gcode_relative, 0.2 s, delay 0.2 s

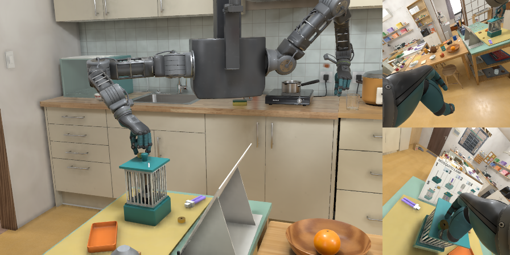R 460 -401 236, 0 0 -100, 66 75 0, 19, tips 15 23 125, 15 70 125, 7 43 74, -10 40 66. L -17 546 332, -2 -17 -98, -99 17 0, 23, tips 15 -20 124, 15 -73 125, 7 -43 74, -10 -40 66. Base. Camera 1830 -353 644, -97 9 -23, 10 99 -3

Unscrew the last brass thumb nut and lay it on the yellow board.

T1 G91 G1 X-0.6 Y-1.3 Z-1.5 A0.0 B0.0 C0.0 S10.5
T1 M100 (thumb) -0.1 -2.9 -0.8
T1 M100 (index) 0.1 -4.4 0.1
T2 G91 G1 X0.0 Y0.0 Z0.0 A0.0 B0.0 C0.0 S23.4
